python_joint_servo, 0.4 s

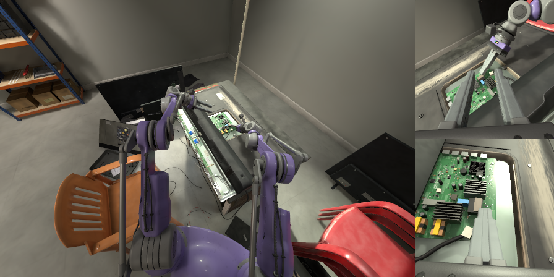R joints -10 65 125 37 47 129, 766 73 55, 55 55 -62, 70 -71 0, 0. L joints 22 53 109 65 90 76, 680 226 242, 30 -84 -45, -95 -26 -14, 32. Torso joints 329. Camera 25 23 846, 57 19 -80, 32 -95 0
right.servo_j([-0.178, 1.141, 2.176, 0.643, 0.813, 2.249])
right.gripper.move(0.000)
left.servo_j([0.380, 0.926, 1.896, 1.133, 1.578, 1.332])
left.gripper.move(0.032)
torso.move(0.329)

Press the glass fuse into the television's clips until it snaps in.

right.servo_j([-0.166, 0.988, 2.119, 0.629, 0.838, 2.250])
right.gripper.move(0.053)
left.servo_j([0.379, 0.928, 1.889, 1.134, 1.577, 1.332])
